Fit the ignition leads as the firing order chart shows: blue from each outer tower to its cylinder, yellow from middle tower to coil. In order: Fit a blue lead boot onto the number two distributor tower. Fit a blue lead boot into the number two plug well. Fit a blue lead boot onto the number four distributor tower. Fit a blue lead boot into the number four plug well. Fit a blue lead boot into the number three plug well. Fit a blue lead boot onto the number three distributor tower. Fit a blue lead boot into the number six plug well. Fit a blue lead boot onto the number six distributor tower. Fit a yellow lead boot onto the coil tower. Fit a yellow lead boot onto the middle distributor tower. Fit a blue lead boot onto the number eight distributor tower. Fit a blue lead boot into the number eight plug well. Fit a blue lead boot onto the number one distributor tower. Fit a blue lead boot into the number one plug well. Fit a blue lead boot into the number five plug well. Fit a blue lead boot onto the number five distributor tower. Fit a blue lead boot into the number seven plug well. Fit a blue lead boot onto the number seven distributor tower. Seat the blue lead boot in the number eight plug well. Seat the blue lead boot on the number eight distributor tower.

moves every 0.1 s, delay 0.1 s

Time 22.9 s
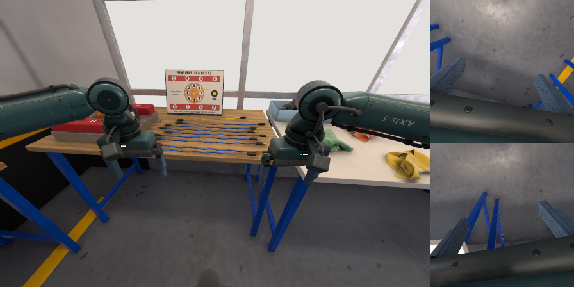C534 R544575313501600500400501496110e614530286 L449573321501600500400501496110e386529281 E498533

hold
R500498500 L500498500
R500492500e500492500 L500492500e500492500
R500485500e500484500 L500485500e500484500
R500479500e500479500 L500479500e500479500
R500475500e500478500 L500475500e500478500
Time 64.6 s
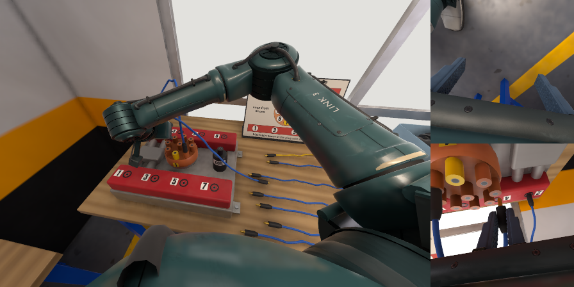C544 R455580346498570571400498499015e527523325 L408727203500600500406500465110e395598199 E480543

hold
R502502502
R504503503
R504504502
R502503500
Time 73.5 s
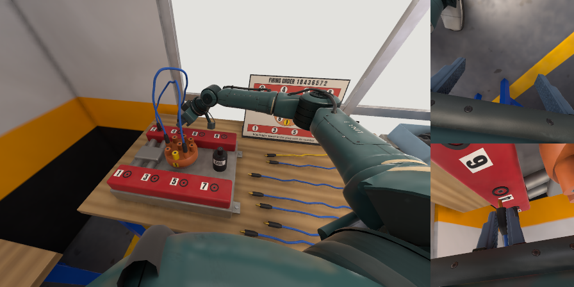C544 R459593377434571523467500406015e562548330 L408727203500600500406500465110e395598199 E480543

hold
hold
R500501499
hold
hold
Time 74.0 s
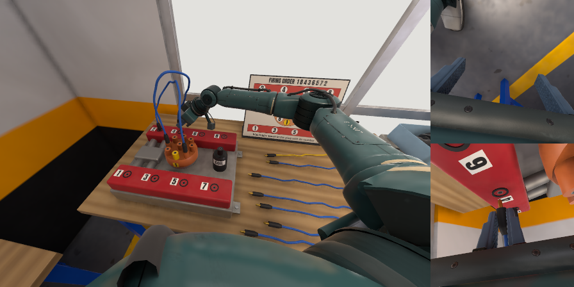C544 R459593377434571523467500406015e563548330 L408727203500600500406500465110e395598199 E480543

hold
R500503499
R499506499
R499507499
R499506500
R500507500
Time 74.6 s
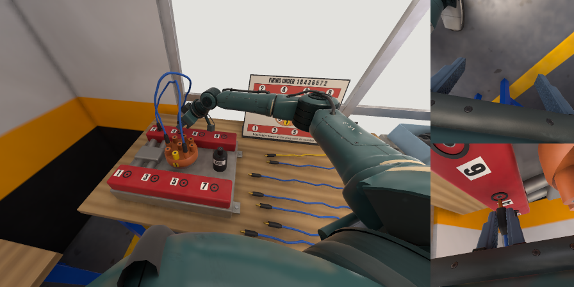C544 R459596377434571523467500406015e562549330 L408727203500600500406500465110e395598199 E480543

R500508500
R500506500
hold
hold
R501509500
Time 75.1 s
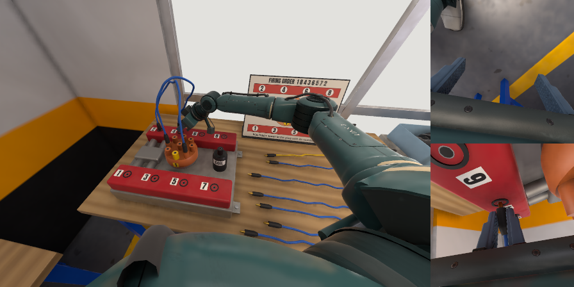C544 R459598377433571523467500406015e562550330 L408727203500600500406500465110e395598199 E480543

R501515500
R502518500
R502518500
R502518500499501497500
R502513500
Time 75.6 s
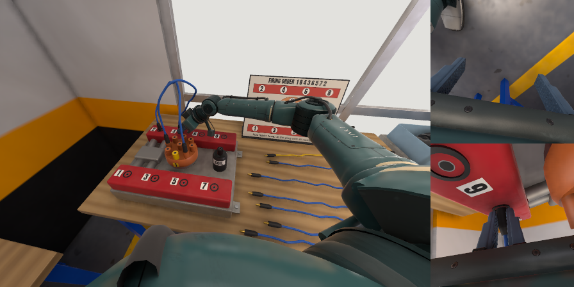C544 R459600377432569524467501406015e562552330 L408727203500600501406500465110e395598199 E480543

R501507500e497496501
R500501500e498492501
R500499500
hold
hold
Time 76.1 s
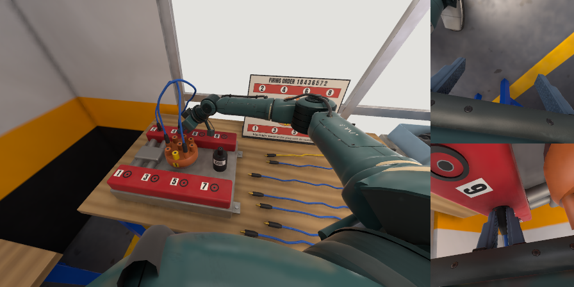C544 R459600376434571524466501406015e562550329 L408727203500600500406500465110e395598199 E480543

R501499500500500500513
hold
hold
hold
R501499500
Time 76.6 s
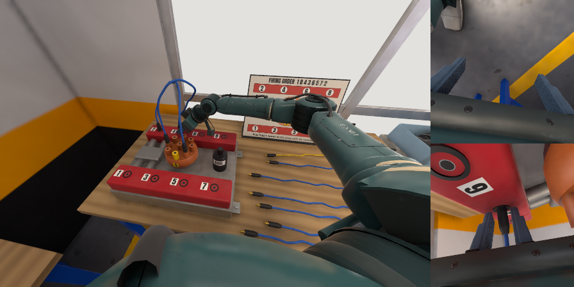C544 R459600377434571524466500406028e562550329 L408727203500600500406500465110e395598199 E480543

R510488496
R522477492499500500500
R532482494493506504500
R537495497485514508500
R539501498480518509500
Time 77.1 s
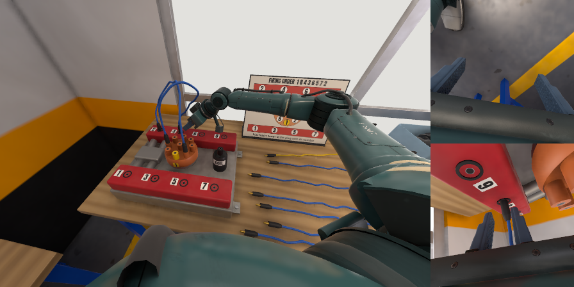C544 R470594374433571523460492409028e571547328 L408727203500600501406500465110e395598199 E480543

R538499495478519508503
R536497492477520507500e530496487
R535496491477520507500e529494486
R534494489477520507500e529494484
R533494487477520506500
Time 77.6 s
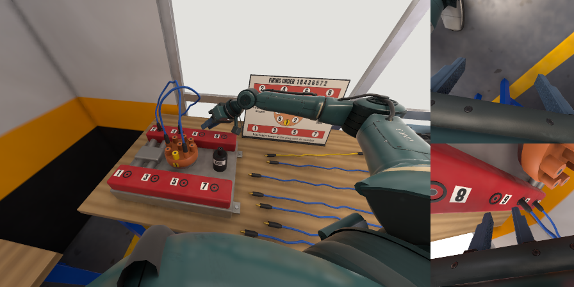C544 R492592370431570519433448447031e593546319 L408727203500600500406500465110e395598199 E480543

R532495485477520505500
R530496484477520505500
R530498484477520505500
R529500483477520505500
R528502483477520505500
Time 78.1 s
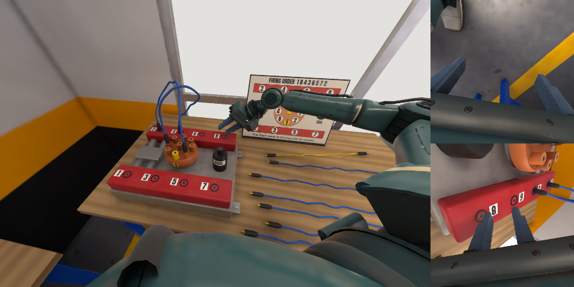C544 R509590361431571515428430503031e607544308 L408727203500600500406500465110e395598199 E480543

R528504482478520505500
R528507482478521505500
R527509481478521504500
R526512481478521504500
R525513482478521505500
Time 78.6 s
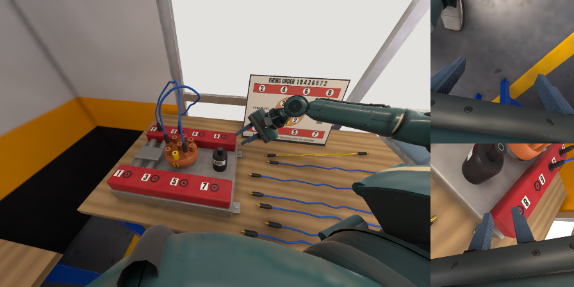C544 R523593352431571513444436553031e616543297 L408727203500600500406500465110e395598199 E480543

R525516482478521505500
R525519482478521504500
R524521482478521504500
R524523482478521504500
R524526483478522504500
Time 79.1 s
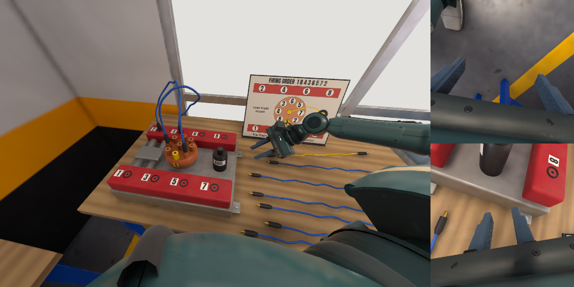C544 R537603342430571512479465591031e623541284 L408727203500600500406500465110e395598199 E480543

R523527484479522504500
R523526487481519503500
R522523491484516503500
R514515495491510502500
R504505498497503500500
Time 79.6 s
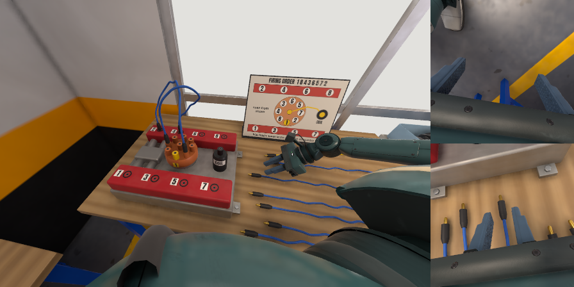C544 R549617335430570512516500599031e626539277 L408727203500600500406500465110e395598199 E480543

hold
R500500500
R499501500500500500495
R493508501501499500500
R485517502501498500500
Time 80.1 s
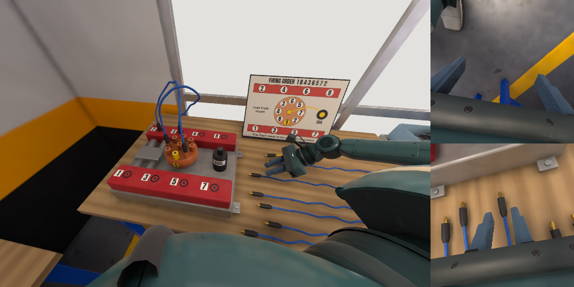C544 R548618335430571511517500599025e626539277 L408727203500600500406500465110e395598199 E480543

R483521502
R483520502500499500500
R487516502
R490513502500500500475
R494508501
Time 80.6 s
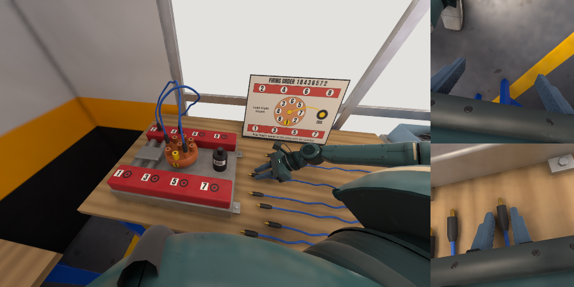C544 R540628336430570510514500599024e622545287 L408727203500600500406500465110e395598199 E480543

hold
hold
hold
R500502501501500500500
hold
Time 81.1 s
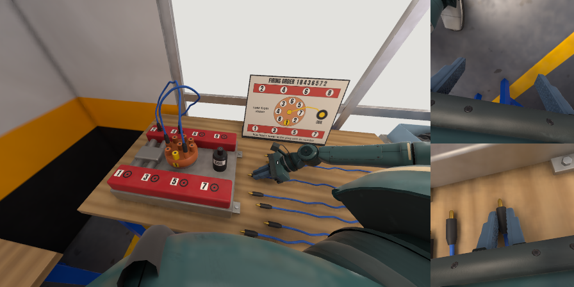C544 R539628336430570510514500599015e621545288 L408727203500600501406500465110e395598199 E480543

hold
R495485501501497498500
R489467499503494497500
R483455493507486493500
R478450488510478489500
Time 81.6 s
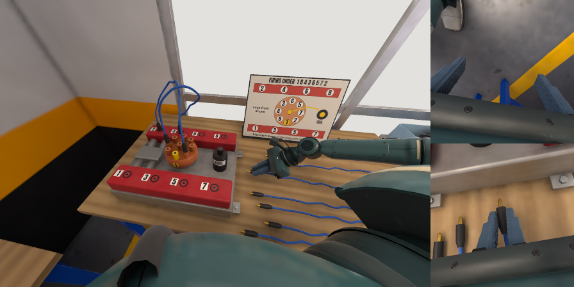C544 R535616335433574507503494600014e623543285 L408727203500600500406500465110e395598199 E480543

R472452488513475488500
R467458489514475488500
R461463490515475489500e481496535 Le500500500
R458469492517475489500
R455474493518476489500
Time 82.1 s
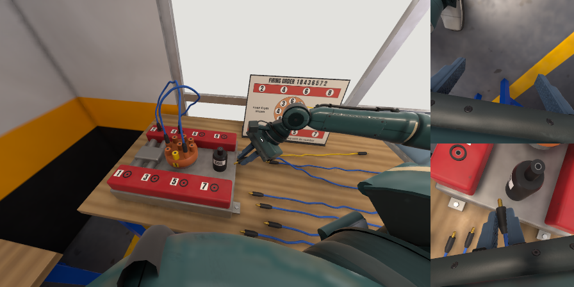C544 R517594329450587502453471584015e614541300 L408727203500600500406500465110e395598199 E480543

R453480493518477490500
R452485493519478491500
R450489493520478490500e443487542
R450493493521479490500e437482536
R451496493521480490500e434484529
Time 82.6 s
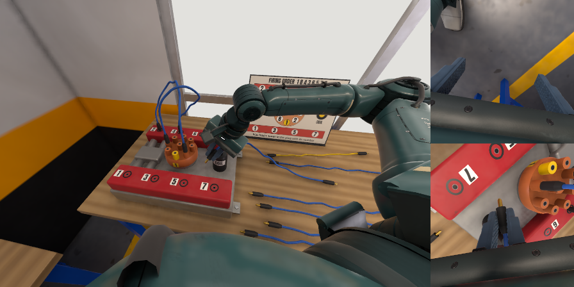C544 R490586325464592518419460542015e585534323 L408727203500600500406500465110e395598199 E480543

R453500491521480489500e430487522
R453503490522481489500e427486515
R455506489522482489500
R456507488522482488500
R458509487523482487500
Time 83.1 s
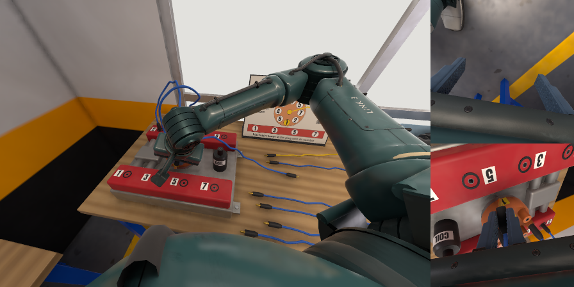C544 R468588321472587542405470499015e554529330 L408727203500600500406500465110e395598199 E480543

R462511487523483487500e433492486
R467511490521485488500e440493481
R472510493518488489500
R483506496511493493500
hold
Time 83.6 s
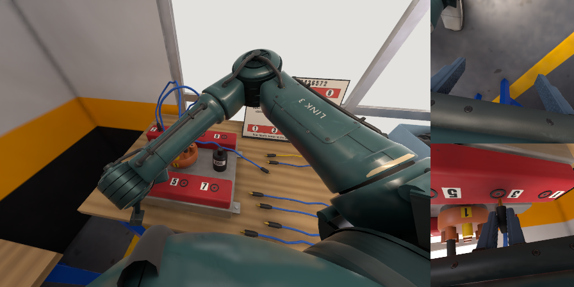C544 R449594315475571566406499466015e520525322 L408727203500600500406500465110e395598199 E480543

hold
hold
R500500500
hold
R500500501
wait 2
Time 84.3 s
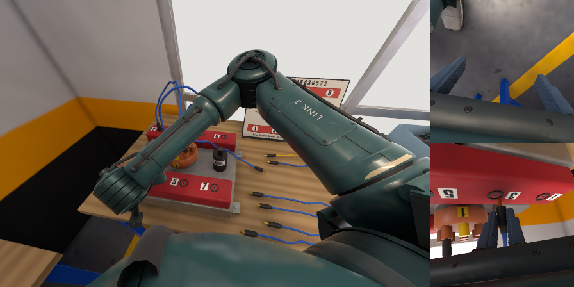C544 R449594315475571566406500465015e517526321 L408727203500600500406500465110e395598199 E480543

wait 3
R503500501
R505500502
R504500502
R501501501
R500503500
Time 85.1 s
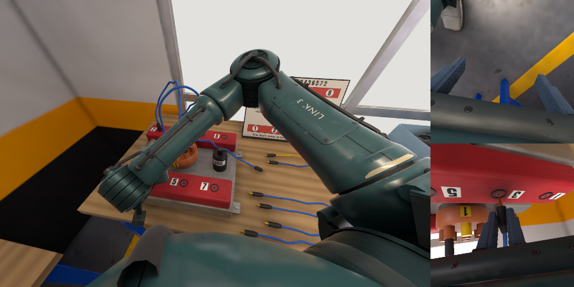C544 R450594316475571566406500465015e519526322 L408727203500600500406500465110e395598199 E480543

R500505500
R500508500
R500509499
R500506499
hold
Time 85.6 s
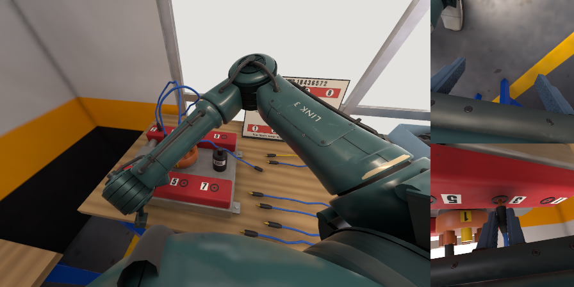C544 R450597316475570566406500465015e518528322 L408727203500600500406500465110e395598199 E480543

hold
R501509500
R501515500
R501516500
R501518500
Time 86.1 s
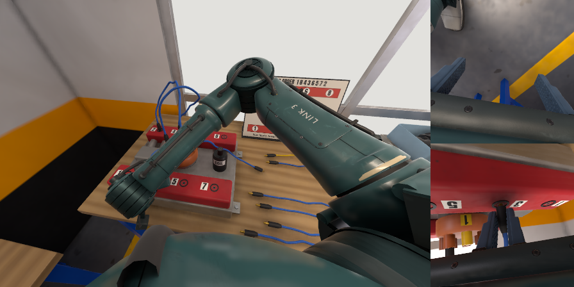C544 R450599316474569568406499465015e517530322 L408727203500600501406500465110e395598199 E480543

R501515500e499504500
R501513500
R501507501
R501500501
R500499501
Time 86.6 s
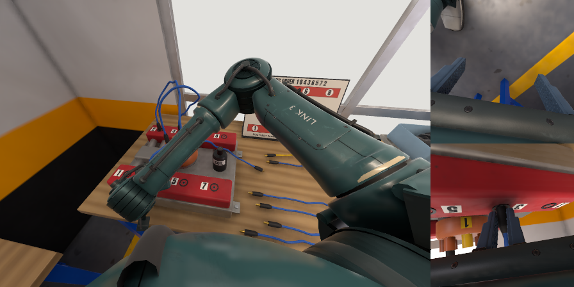C544 R450599316474569567406499465015e517529322 L408727203500600500406500465110e395598199 E480543

hold
hold
hold
R501499501500500500512
hold
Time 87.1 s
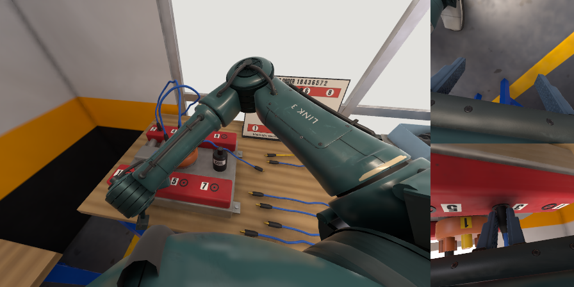C544 R450599316475571566406500465015e518528322 L408727203500600500406500465110e395598199 E480543

hold
hold
R502494493
R506482482
R517477482495497498500
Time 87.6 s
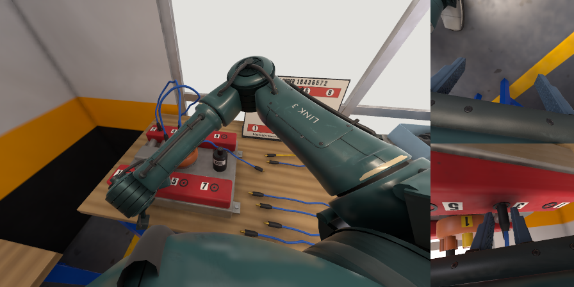C544 R451598315475571566406500465027e518528322 L408727203500600500406500465110e395598199 E480543

R532480492486491495500e546481514
R545487503481486493500e573484519
R553494510479483492500e588494515
R557500512480481491503e591502506
R559505512482479491500e588507496
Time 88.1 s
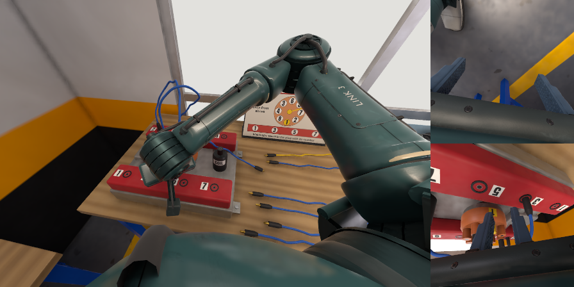C544 R473589313473589537416498445027e556521328 L408727203500600500406500465110e395598199 E480543

R559509512484478490500
R559512513485476489500
R558515514487475488500
R559517517490475486500
R558519521493475485500e524508488
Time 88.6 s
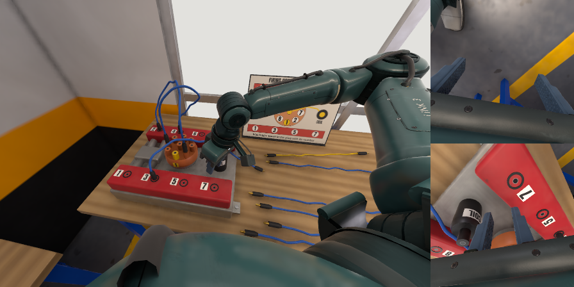C544 R505595321485599501447493416030e589528321 L408727203500600500406500465110e395598199 E480543

R555521526495476484500e515504492
R554522531497477483500e507503496
R551523535499478481500
R544522533501481482500
R535522526502485485500
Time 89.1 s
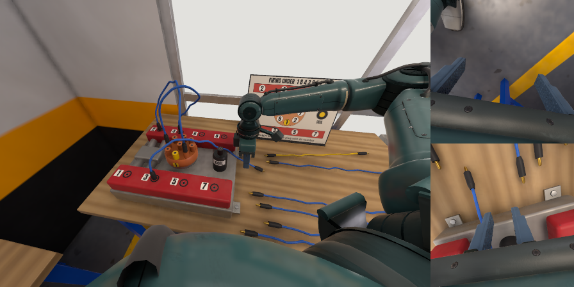C544 R533606336518598494486497401030e592531319 L408727203500600500406500465110e395598199 E480543

R523517517502490490500
R510508508501495495500
hold
hold
R507512501501501501495
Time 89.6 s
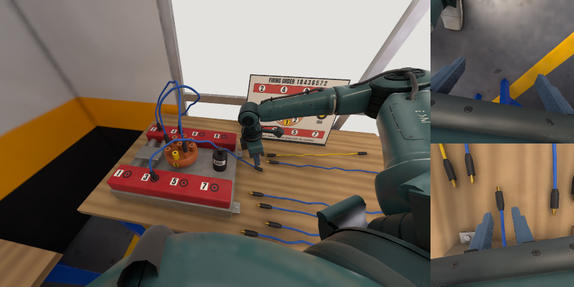C544 R541611342530596499498499400030e591532320 L408727203500600500406500465110e395598199 E480543

R513524502501501502500
R514528502501501502500
R511526502501501502500e506507497
R507522501
R504517500500500501475
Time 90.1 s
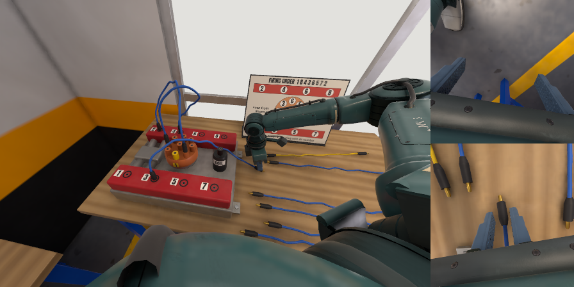C544 R546623343527596499497500400025e595537318 L408727203500600500406500465110e395598199 E480543

R502509500
hold
hold
hold
hold
R495485501501501501500
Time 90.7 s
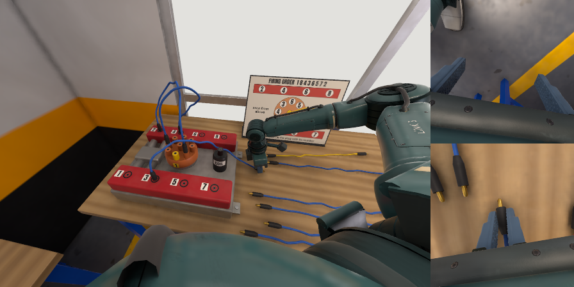C544 R547628343526597499497500400015e595539318 L408728203500600500406500465110e396599199 E480543

R487468503502502504500
R474457507504506513500
R463454510506510521500
R457454512508511525500e511489490
R455455513508510526500
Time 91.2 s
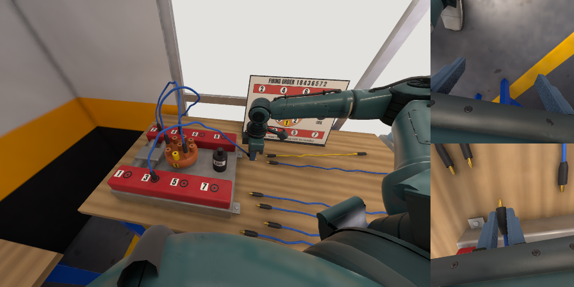C544 R532606347499600507483507402015e600533314 L408727203500600500406500465110e395598199 E480543

R453455514509510527500
R453457514509511527500
R453460512509510527500
R454463512510509527500
R454468511511509528500e499502501
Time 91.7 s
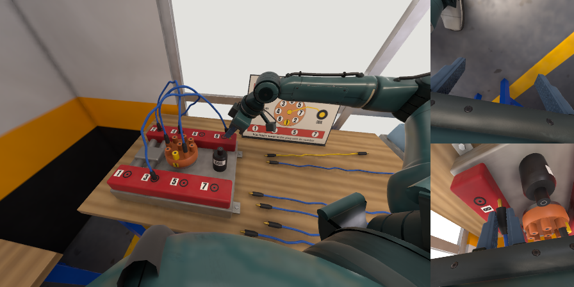C544 R506582354454584528460508409015e602532312 L408727203500600500406500465110e395598199 E480543

R452474509511508527500e493502506
R447485506510504524500
R442496502508499520500
R439508498503492510500
R441515496498486498500
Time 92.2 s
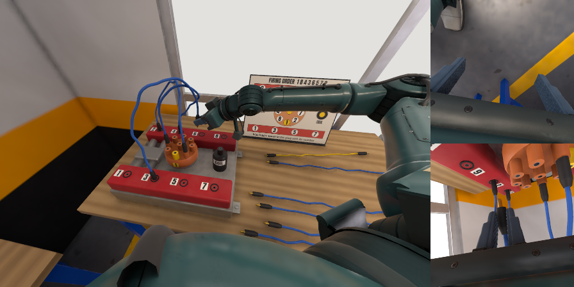C544 R476576356427556538456503410015e590536321 L408727203500600500406500465110e395598199 E480543

R451516496494485490500
R464513495493486488500e454481515
R481507496496491492500
R494502498
hold
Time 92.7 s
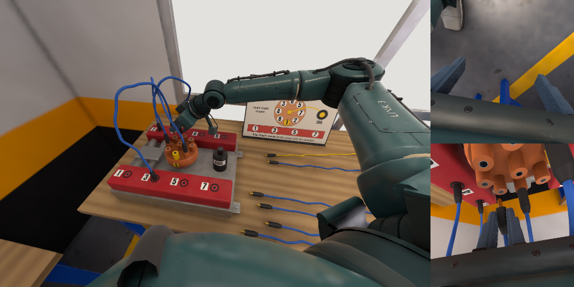C544 R460581354430569519474500403015e571530328 L408727203500600500406500465110e395598199 E480543

hold
hold
R500503499
R499505497
R499506498
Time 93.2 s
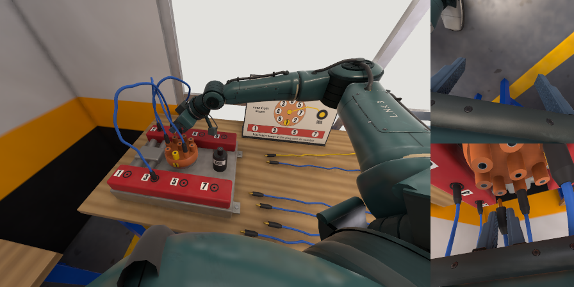C544 R460582353430569519474501403015e571531328 L408727203500600500406500465110e395598199 E480543

R499506499
R500508500
R500509500
R500506500
hold
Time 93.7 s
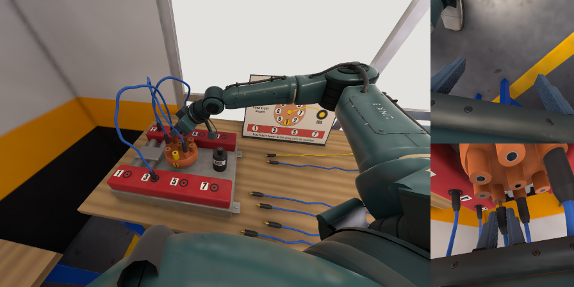C544 R459585353429568519474500403015e571532328 L408727203500600500406500465110e395598199 E480543

R500503500500500499500
hold
R500504501
R500509501
R501515500
R501517500
R501518500
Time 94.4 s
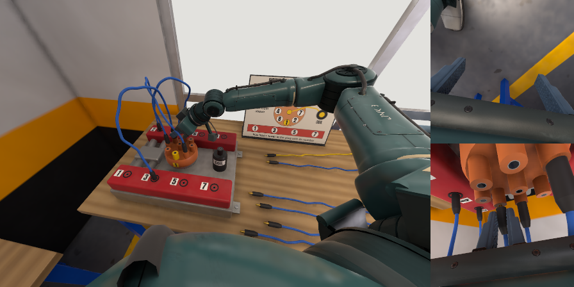C544 R459587353429568519475501403015e571533329 L408727203500600501406500465110e395598199 E480543

R501518501
R501513500
R500507501
R500501501
R500499501
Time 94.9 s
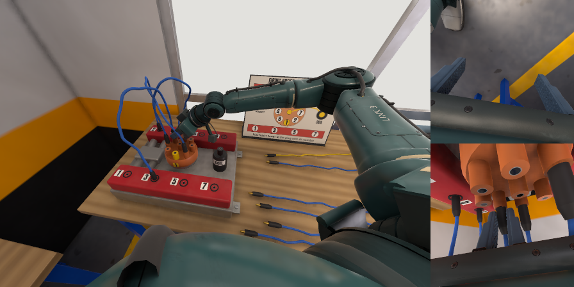C544 R460588353429568519475500403015e571534328 L408727203500600500406500465110e395598199 E480543

hold
hold
hold
R500499501500500500512
hold
hold
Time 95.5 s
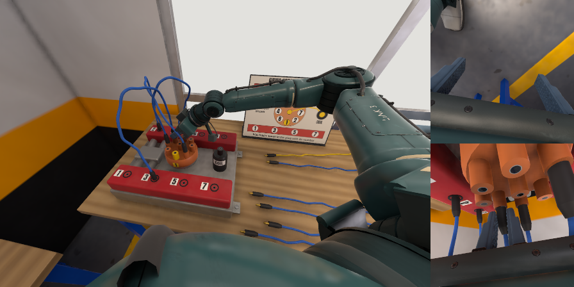C544 R460588353429568518475500403024e571534328 L408727203500600500406500465110e395598199 E480543

hold
R502499499
R512488496
R525478494499502500500e524486491
R536480493491509501500
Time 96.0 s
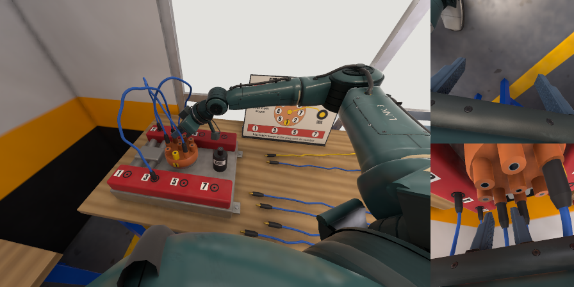C544 R465583352430569519474500404027e577531326 L408727203500600500406500465110e395598199 E480543

R542488494483516503500
R544497495479520505500
R544502495478521505503
R543505494477522505500
R541506493477522505500e532504476
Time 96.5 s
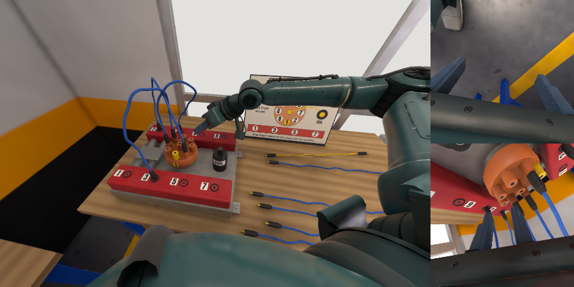C544 R487580349431570519446468422030e594532318 L408727203500600500406500465110e395598199 E480543

R538509493477521505500
R535509493478521505500
R533511492478521505500
R530511490478521505500
R528512490478522505500
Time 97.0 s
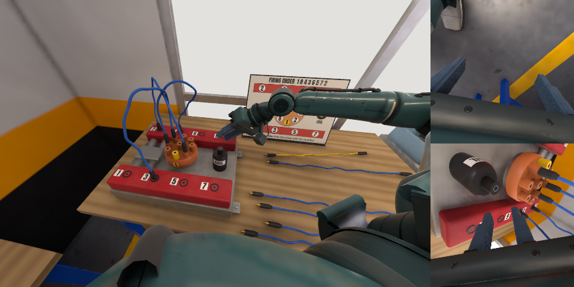C544 R507584345432571517428437471030e610535304 L408727203500600500406500465110e395598199 E480543

R526513489478522504500
R525514488478521504500
R523515488478521505500
R522515487478522505500
R521516486478522505500
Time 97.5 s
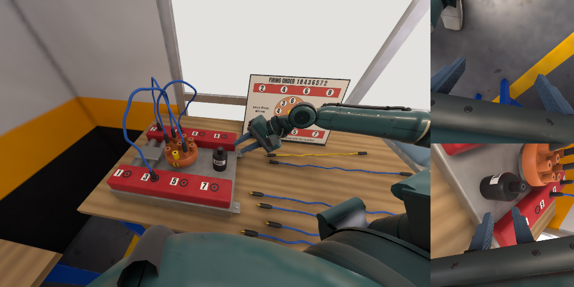C544 R521593338432572515436432536030e621540289 L408727203500600500406500465110e395598199 E480543

R520517485478522505500
R520518483478522505500
R519518483478521505500
R519519482478521505500
R519520480478522505500
